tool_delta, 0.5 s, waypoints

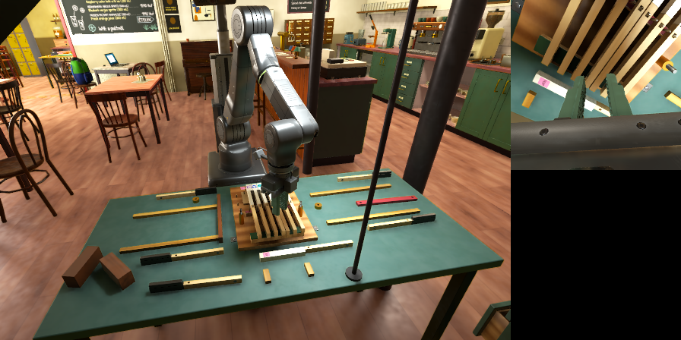R 56 471 613, 0 100 1, 68 0 73, 24. Base. Camera 1323, -2 49 87, 100 3 0

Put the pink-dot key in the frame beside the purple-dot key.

R427512503501500436500 B500500500
